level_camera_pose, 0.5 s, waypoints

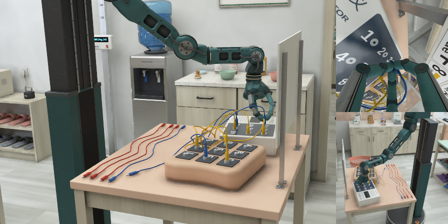R 336 433 1583, 14 77 -62, 20 -63 -75, 3, tips 0 -6 147, 10 6 150, -10 6 150. Base. Camera 552, -1 24 97, 100 4 0
R584608646514577438520437425003t500500500i500500500m500500500 B500500500

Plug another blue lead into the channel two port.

R584608646514577438520437425001i489494494m511494493
